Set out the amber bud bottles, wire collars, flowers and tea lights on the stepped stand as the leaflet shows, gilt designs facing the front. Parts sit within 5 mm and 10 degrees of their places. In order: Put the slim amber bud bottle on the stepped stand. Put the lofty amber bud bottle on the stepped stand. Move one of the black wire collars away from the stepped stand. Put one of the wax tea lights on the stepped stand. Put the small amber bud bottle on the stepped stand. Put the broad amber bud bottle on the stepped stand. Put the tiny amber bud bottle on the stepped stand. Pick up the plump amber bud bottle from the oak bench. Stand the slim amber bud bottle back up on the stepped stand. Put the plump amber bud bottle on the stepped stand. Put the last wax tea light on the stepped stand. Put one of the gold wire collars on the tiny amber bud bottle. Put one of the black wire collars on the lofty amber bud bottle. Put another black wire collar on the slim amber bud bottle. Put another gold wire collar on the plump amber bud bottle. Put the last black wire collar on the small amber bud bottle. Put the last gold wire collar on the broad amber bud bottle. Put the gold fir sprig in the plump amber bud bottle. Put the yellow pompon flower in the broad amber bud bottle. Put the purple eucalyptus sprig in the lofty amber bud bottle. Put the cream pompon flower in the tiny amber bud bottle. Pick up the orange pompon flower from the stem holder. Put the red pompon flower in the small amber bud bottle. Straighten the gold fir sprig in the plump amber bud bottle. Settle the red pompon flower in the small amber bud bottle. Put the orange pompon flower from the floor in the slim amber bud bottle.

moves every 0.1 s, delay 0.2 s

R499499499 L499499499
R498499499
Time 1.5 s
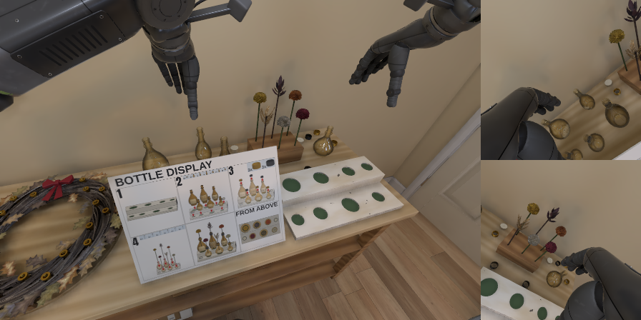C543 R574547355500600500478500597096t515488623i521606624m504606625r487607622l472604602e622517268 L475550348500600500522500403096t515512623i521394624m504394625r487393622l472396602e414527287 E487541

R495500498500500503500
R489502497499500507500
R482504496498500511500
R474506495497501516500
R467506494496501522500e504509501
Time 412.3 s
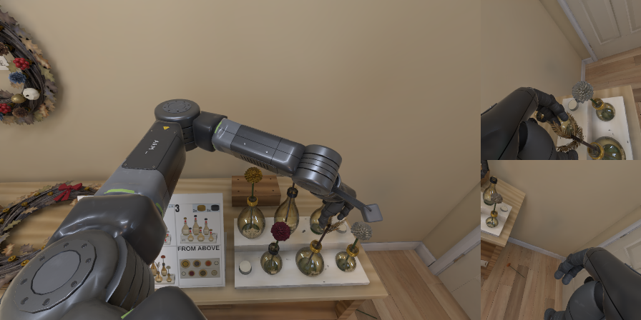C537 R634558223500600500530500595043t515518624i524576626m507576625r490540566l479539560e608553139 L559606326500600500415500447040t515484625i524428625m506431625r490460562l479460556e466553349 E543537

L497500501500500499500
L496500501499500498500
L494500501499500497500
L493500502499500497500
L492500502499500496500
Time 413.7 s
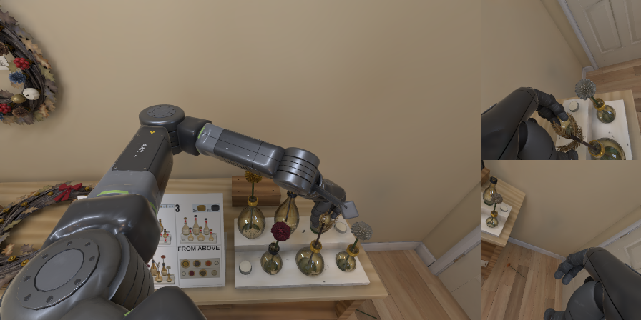C537 R634558223500600500530500595043t515518624i524576626m507576625r490540566l479539560e608553139 L555607327509600498415506447040t515484625i524428625m506431625r490460562l479460556e457556349 E543537

L499502501e499498501
L498501502e498497500
L498500503499500499500
L498500503
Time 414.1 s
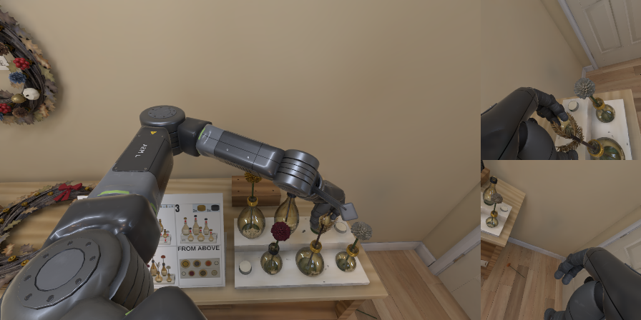C537 R634558223500600500530500595043t515518624i524576626m507576625r490540566l479539560e608553139 L555608327509600498415506447039t515484625i524428625m506431625r490460562l479460556e457556349 E543537

hold
L499500501
hold
Lt499496499m500502500
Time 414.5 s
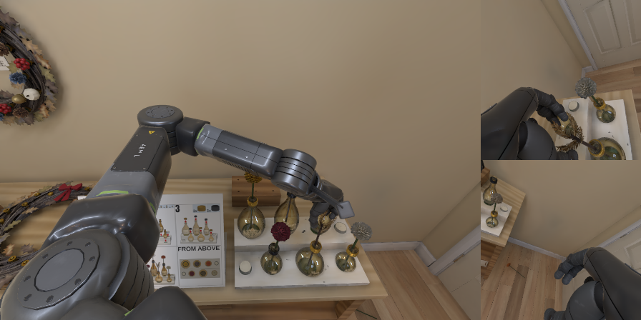C537 R634558223500600500530500595043t515518624i524576626m507576625r490540566l479539560e608553139 L555609328509600497415506447039t515484625i524428625m506431625r490460562l479460556e456556349 E543537

Lt500498500i500501500m500501500
Lt500501500i500501500m500501500
Li500499500m500499500
Lt500502500i500498500m500498500
Lt500502500i500497500m500497500
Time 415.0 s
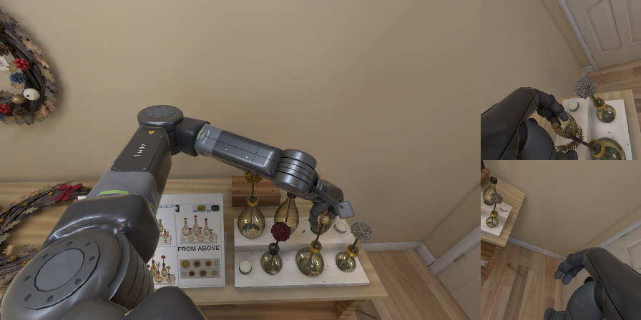C537 R634558223500600500530500595043t515518624i524576626m507576625r490540566l479539560e608553139 L555609328509600497415506447040t515485625i524428625m506431625r490460562l479460556e456556349 E543537

Lt500503500i500496500m500496500
Lt500507500i500491500m500487500r500500502l500500502
Lt500510500i500488500m500484500
Lt500506500i500490500
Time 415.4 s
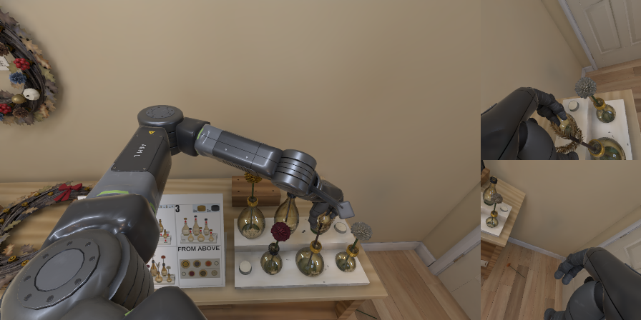C537 R634558223500600500530500595043t515518624i524576626m507576625r490540566l479539560e608553139 L555609328509600497415506447045t515487625i524425625m506428626r490460562l479460556e456556349 E543537

Lt500502500r500500502l500500501
hold
hold
Ll500501501
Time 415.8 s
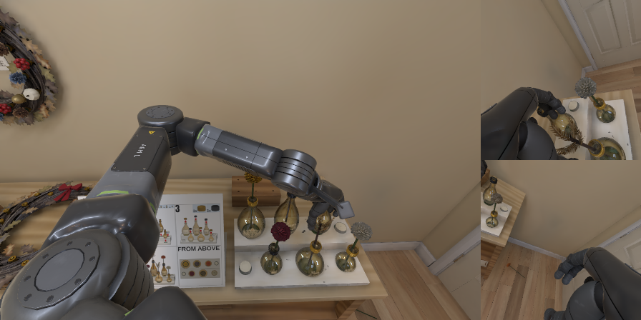C537 R634558223500600500530500595043t515518624i524576626m507576625r490540566l479539560e608553139 L555609328509600497415506447066t515494625i524413625m506413626r490460565l478460559e456556349 E543537

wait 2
L499489500
L499477500t500498500i500501500m500502500
L499469500i499502500r500500499l501499499
L498468500500501500500t500499500i500501500r499500500l501500500
L495468500500504501500t500497500i500502500m500502500l500500499
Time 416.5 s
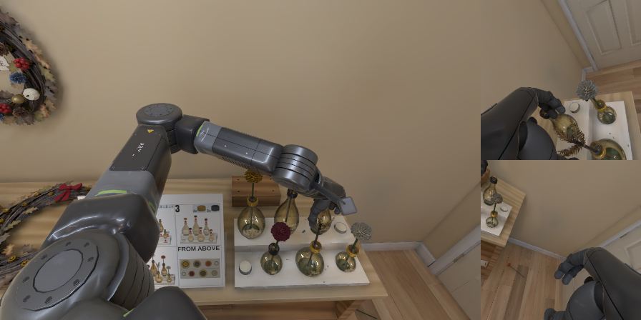C537 R634558223500600500530500595043t515518624i524576626m507576625r490540566l479539560e608553139 L555605328509600497415506447066t515494625i524413625m506413626r490460566l478461560e456554349 E543537

L491471500500508501500t500499500i500499500m500500499r500500501l500500501
L487482499501514501500m500499500
L484496498501518501500t500501500i500499500m500499500e478498496
L482504498501519501500
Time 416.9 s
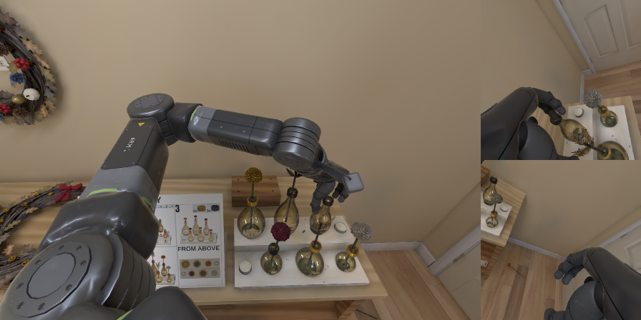C537 R634558223500600500530500595043t515518624i524576626m507576625r490540566l479539560e608553139 L553592328508600497413506452061t515491625i524415625m506415625r490460566l478461559e454549348 E543537

L481505498501519501500
L481505498501520501500
L482505498501520501500
L483505498501520501500
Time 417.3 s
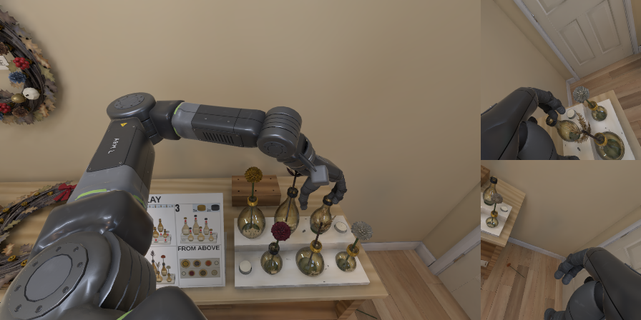C537 R634558223500600500530500595043t515518624i524576626m507576625r490540566l479539560e608553139 L547592327506600497403505476063t515492625i524414625m506414625r490460566l479461560e445549347 E543537

L482505498501520501500
L482505498502520501500
L482504498502519502500
L482505497501520502500
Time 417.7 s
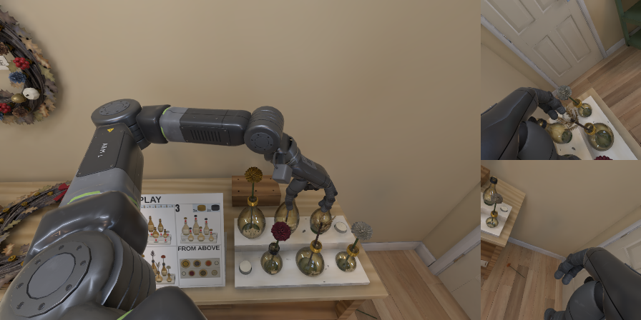C537 R634558223500600500530500595043t515518624i524576626m507576625r490540566l479539560e608553139 L539594326504600497400504504063t515492625i524414625m506414625r490460566l479461560e437552345 E543537

L482505497501520502500
L483510498501519501500
L484515498501517501500e493504497
L489520499501512501500e495502498
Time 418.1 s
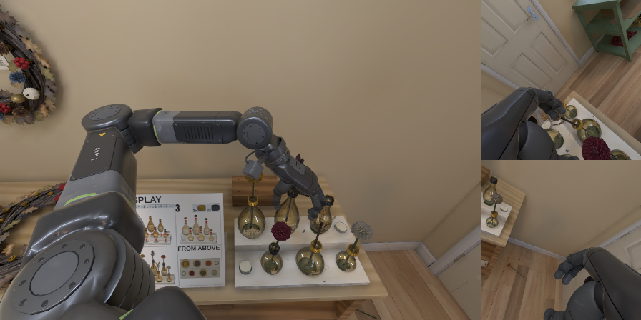C537 R634558223500600500530500595043t515518624i524576626m507576625r490540566l479539560e608553139 L532596324501600499405501531063t515492625i524414625m506414625r490460566l479461560e433554343 E543537

L494521500
L498515500
hold
L500500500500500500500
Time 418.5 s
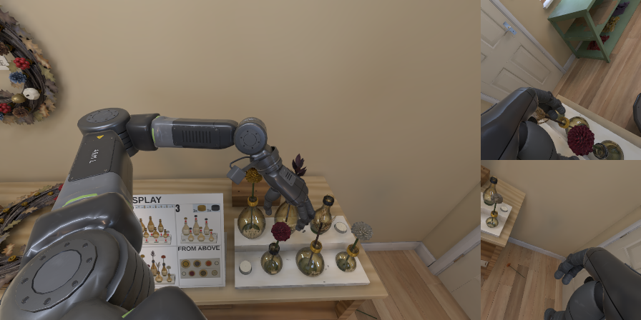C537 R634558223500600500530500595043t515518624i524576626m507576625r490540566l479539560e608553139 L528603324500600500412500547063t515492625i524414625m506414625r490460566l479461560e431555342 E543537

hold
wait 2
L500504501
L500508501
L500511501
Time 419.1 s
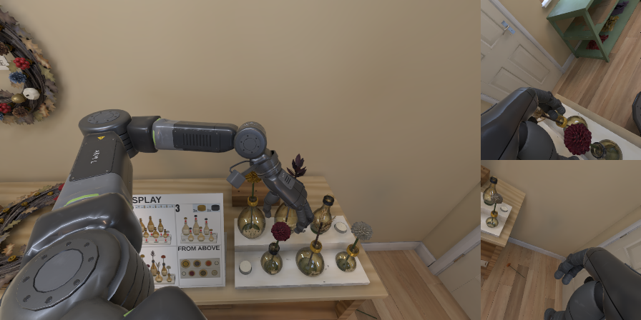C537 R634558223500600500530500595043t515518624i524576626m507576625r490540566l479539560e608553139 L528605324500600500412500547063t515492625i524414625m506414625r490460566l479461560e431556342 E543537

L499511500
L499512501
L499512501
L499511501
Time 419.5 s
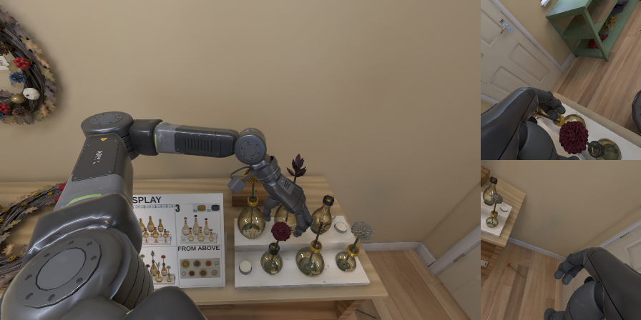C537 R634558223500600500530500595043t515518624i524576626m507576625r490540566l479539560e608553139 L528610324500600500412500547063t515492625i524414625m506414625r490460566l479461560e431557342 E543537

L499511500
L500511500
L500510501
L500506501
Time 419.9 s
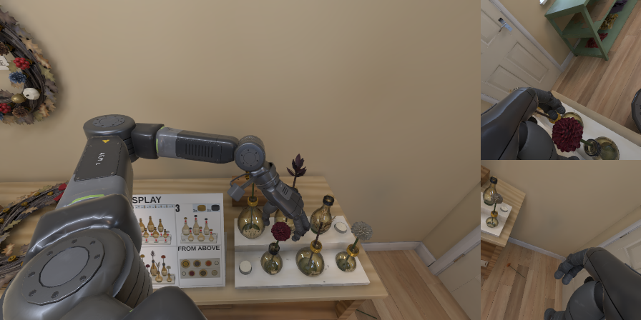C537 R634558223500600500530500595043t515518624i524576626m507576625r490540566l479539560e608553139 L527615324500600500412500547063t515492625i524414625m506414625r490460566l479461560e431558342 E543537

hold
hold
Lt500498500i500503500m500503500
Lt500493500i500509500m500508500
Lt500499500i500503500m500504500
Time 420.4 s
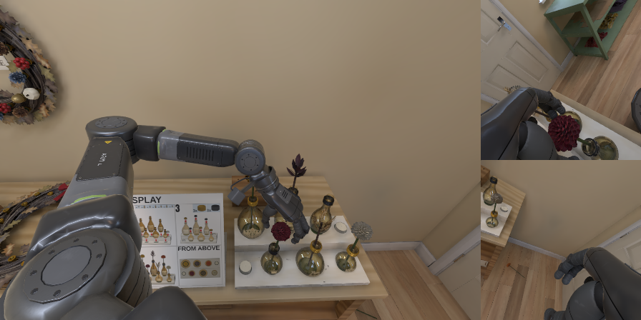C537 R634558223500600500530500595043t515518624i524576626m507576625r490540566l479539560e608553139 L528617324500600500412500547063t515492625i524414625m506414625r490460566l479461560e431559343 E543537

Lt501490499i499505500m500504499r500500499l500500499
Lt500499500i500502500m500502500r499500500
Lt500496500i500505500m500505500
Lt500497500i500504500
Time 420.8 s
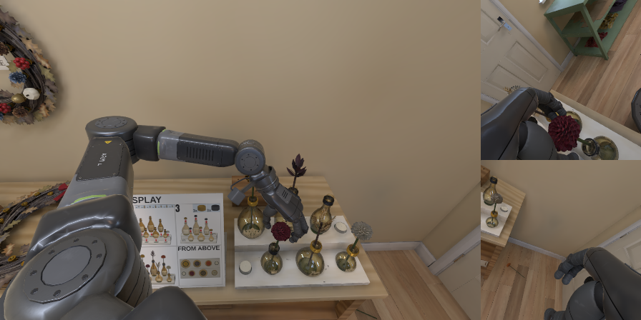C537 R634558223500600500530500595043t515518624i524576626m507576625r490540566l479539560e608553139 L528617324500600500412500547050t515486624i523420625m506420625r490460566l479461560e431559343 E543537

Lt500493499
Lt501478496i499510499m500509498r501500497l501500498
Lt503467490i499516496m500515495
Lt502472492m500514495l501499497
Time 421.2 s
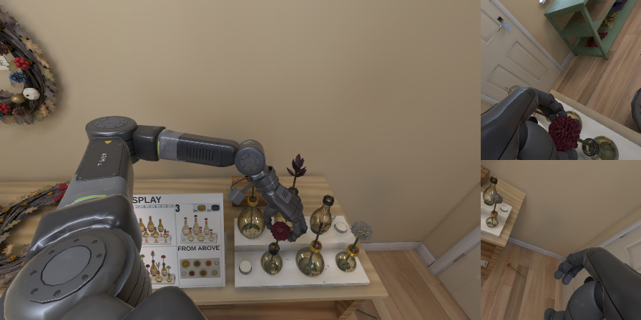C537 R634558223500600500530500595043t515518624i524576626m507576625r490540566l479539560e608553139 L528617324500600500412500547043t515482624i524424625m506424625r489460566l478461559e431559343 E543537

Lt502477494i499514497m500512496r500500497
Lt501485497i499510499m500508498l501500498
Lt501491499i499506500m499505500r500500497l500500498
Lt501494499i499503500m499503500r500500497l500500498
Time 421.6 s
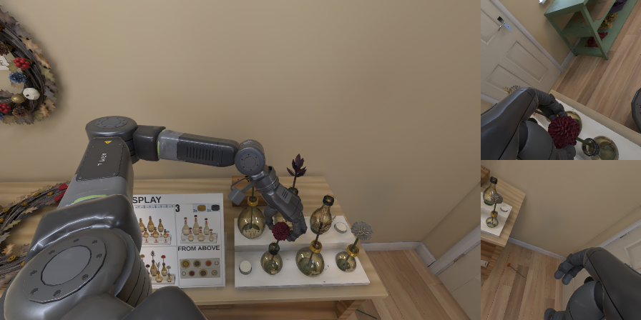C537 R634558223500600500530500595043t515518624i524576626m507576625r490540566l479539560e608553139 L528617324500600500412500547035t515477623i524427625m507427624r490460562l479460556e431559343 E543537

Lt500497500i500502500m499501500l500500498
L499498500t500499500i500501500m500499500r500499498l500499498
L499495500t500501500i501500500l500499499
L499494501t500501500r499499501l500500501
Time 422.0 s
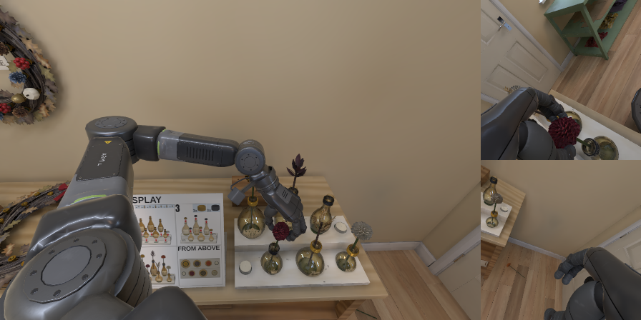C537 R634558223500600500530500595043t515518624i524576626m507576625r490540566l479539560e608553139 L528617324500600500412500547035t515478624i523428625m506427625r491460559l479460554e431559343 E543537

Lt500499500i500502500m500501500r499500502l500501502
L500499500t500499500r500500503l500501503
Lr500500503
Lr500500503l501500502
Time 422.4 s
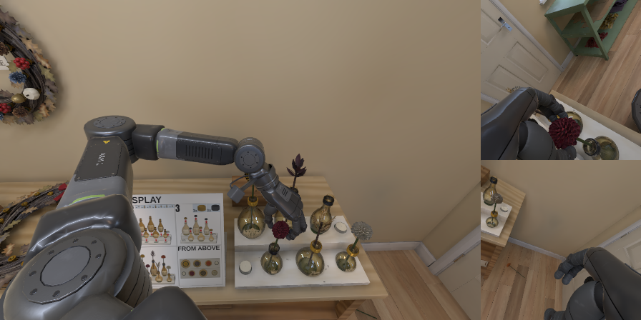C537 R634558223500600500530500595043t515518624i524576626m507576625r490540566l479539560e608553139 L527615324500600500412500547037t515479624i524428626m506427625r490459560l478460554e431559342 E543537

Ll501500502
Lt500499500r500500502
Li500501499
L499499501500500499500l500500501
hold
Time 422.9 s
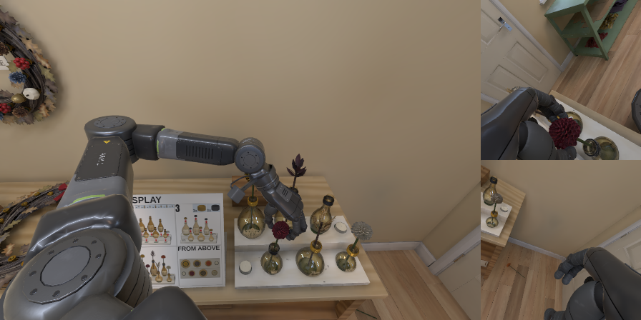C537 R634558223500600500530500595043t515518624i524576626m507576625r490540566l479539560e608553139 L527615324500600500412500547037t515479624i524428626m506427625r490459564l479460557e431559342 E543537

L499500501499500498500
L499501501499500497500
L498501502499500497500
L498500502499500498500
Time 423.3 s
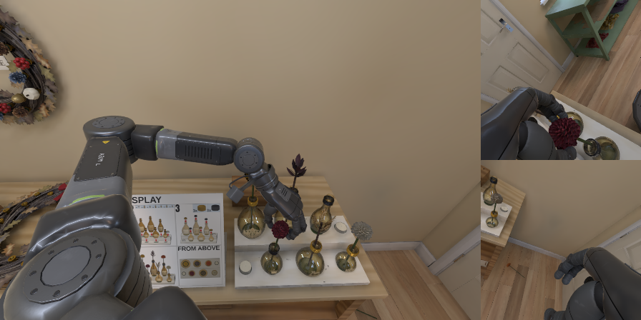C537 R634558223500600500530500595043t515518624i524576626m507576625r490540566l479539560e608553139 L527615324501600500412501547037t515480624i524428625m506427625r490459564l479460558e430559342 E543537

L499499501499500498500r500500501
hold
L500500500
hold
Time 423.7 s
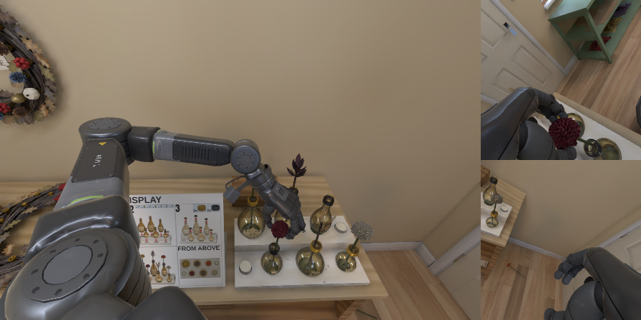C537 R634558223500600500530500595043t515518624i524576626m507576625r490540566l479539560e608553139 L527616325505600499412505547037t515480624i524428625m506427625r490459564l479460558e428560341 E543537

hold
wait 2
L499499501
L499499502
hold
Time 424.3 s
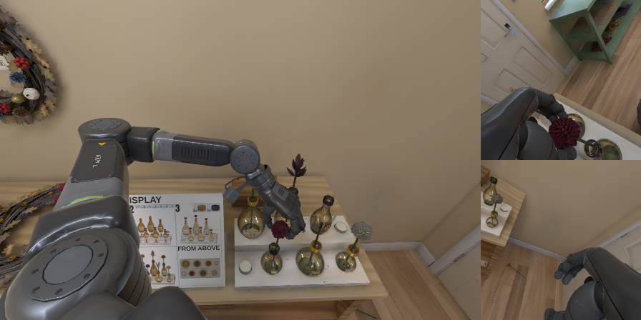C537 R634558223500600500530500595043t515518624i524576626m507576625r490540566l479539560e608553139 L527616325505600498412505547037t515480624i524428625m506427625r490459565l479460558e428560341 E543537

L500500502
L500500502
hold
hold
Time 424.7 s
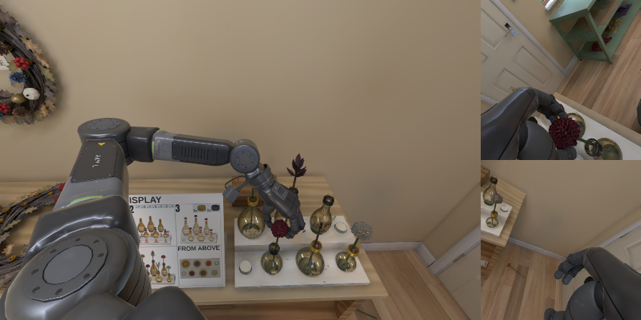C537 R634558223500600500530500595043t515518624i524576626m507576625r490540566l479539560e608553139 L527616325505600498412505547037t515480624i524428625m506427625r490459565l479460558e428560341 E543537

hold
L500499501
L500499502
hold
L500500503
L500500503
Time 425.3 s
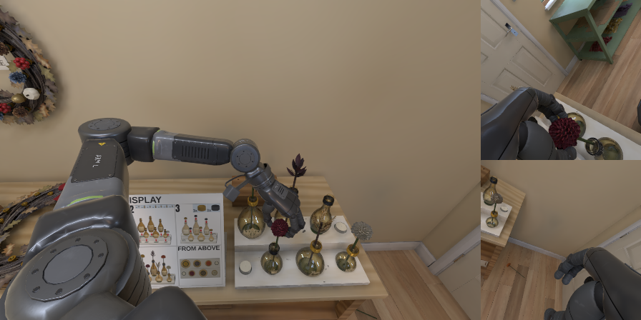C537 R634558223500600500530500595043t515518624i524576626m507576625r490540566l479539560e608553139 L527616326505600498412505547037t515480624i524428625m506427625r490459565l479460558e428560341 E543537

L500500503
hold
L500499502
hold
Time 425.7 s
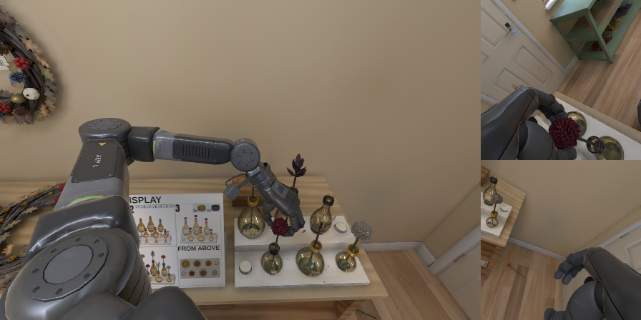C537 R634558223500600500530500595043t515518624i524576626m507576625r490540566l479539560e608553139 L527616327505600498412505547037t515480624i524428625m506427625r490459565l479460558e428560341 E543537

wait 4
L499500501
L500501501
L500502501
L500503500
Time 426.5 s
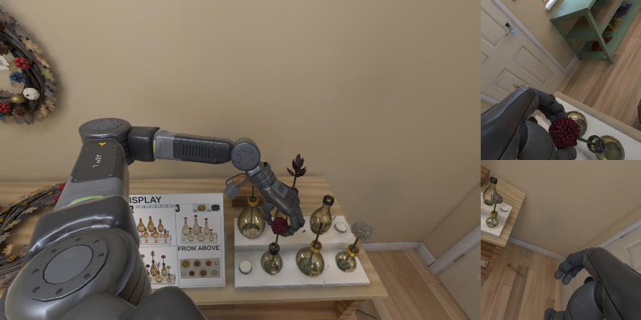C537 R634558223500600500530500595043t515518624i524576626m507576625r490540566l479539560e608553139 L527616327505600498412505547037t515480624i524428625m506427625r490459565l479460558e428560341 E543537

L499502498502500500500
L498501495503500499500
L498499493504500499500
L498499492504500499500t500499500i500500501
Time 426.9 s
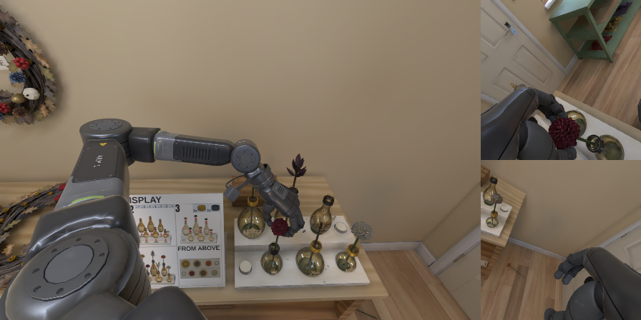C537 R634558223500600500530500595043t515518624i524576626m507576625r490540566l479539560e608553139 L527617327505600500412505547037t515480624i524428625m506427625r490459565l479460558e428560341 E543537

Li500500501
Lt500501500i500499500m500499500
L500500500m500498500
Lt500502500i500498499m500497500
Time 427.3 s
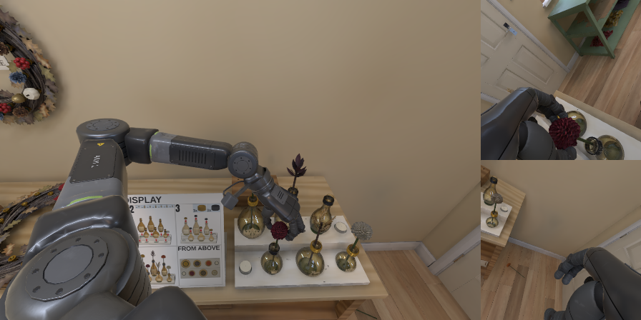C537 R634558223500600500530500595043t515518624i524576626m507576625r490540566l479539560e608553139 L527617325506600504412504547039t515480624i524427625m506427625r490459565l479460558e427560341 E543537

Lt500503500i500497500m500497500
Lt500506500i500494500m500494500
Ll500500501
Lr500500501
Li500498500
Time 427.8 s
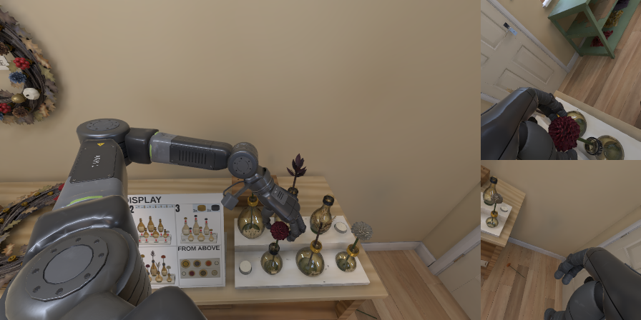C537 R634558223500600500530500595043t515518624i524576626m507576625r490540566l479539560e608553139 L527617324506600504412504547048t515485624i524422625m506422625r490459565l479460558e427560341 E543537

hold
Ll500501500
hold
hold
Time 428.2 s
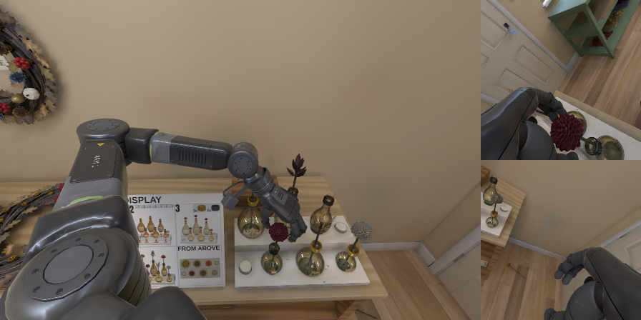C537 R634558223500600500530500595043t515518624i524576626m507576625r490540566l479539560e608553139 L527617324506600504412504547052t515487624i524420625m506419625r490459566l479460559e427560341 E543537

hold
hold
L500500501
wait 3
L500490500
L500479500
L499470500
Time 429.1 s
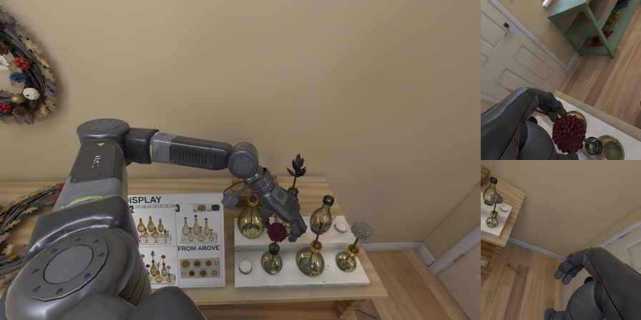C537 R634558223500600500530500595043t515518624i524576626m507576625r490540566l479539560e608553139 L527617325506600504412504547053t515487624i524420625m506419625r490459566l478461559e427560341 E543537

L499467501
Re499500500 L498461503499500499500e496488498
L496455506498499498500
L490452512497497495500
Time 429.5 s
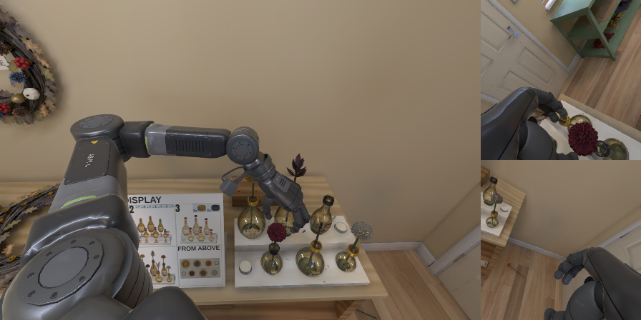C537 R634558223500600500530500595043t515518624i524576626m507576625r490540566l479539560e608553139 L527605324507600504412504548053t515487624i524419625m506419625r490459566l478461559e427558341 E543537

L484452517495495492500
L479454522494494490500
L477456524493494490500
L477457525493494490500
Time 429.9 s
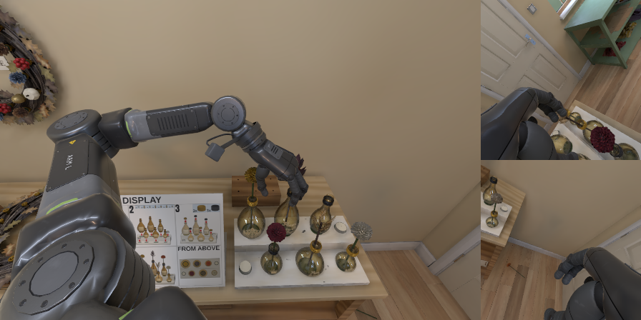C537 R634558223500600500530500595043t515518624i524576626m507576625r490540566l479539560e608553139 L523586330515599500411514543053t515487624i524419625m506419625r490459566l478461559e421554337 E543537

L477457526493494489500
L479459525494495490500
L480460523494495490500
L484468518495496492500
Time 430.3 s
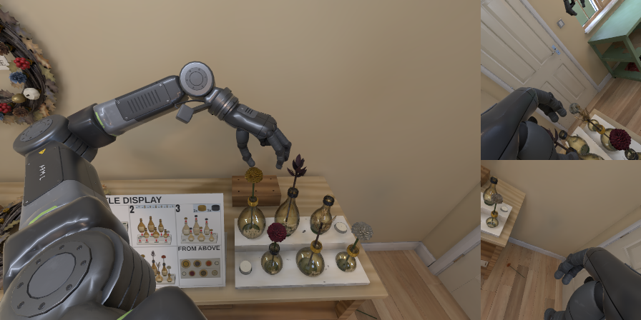C537 R634558223500600500530500595043t515518624i524576626m507576625r490540566l479539560e608553139 L514568339530595492411531533053t515487624i524419625m506419625r490459566l478461559e411554330 E543537

L489479513496497495500
L495489507498498498500
hold
hold
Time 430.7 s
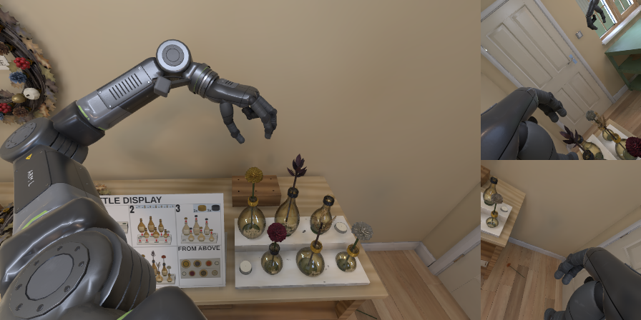C537 R634558223500600500530500595043t515518624i524576626m507576625r490540566l479539560e609553139 L508556346540591488413542526053t515487624i524419625m506419625r490459566l478461559e408555327 E543537

hold
hold
hold
L501500500
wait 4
R501500501
R503501502499501500500
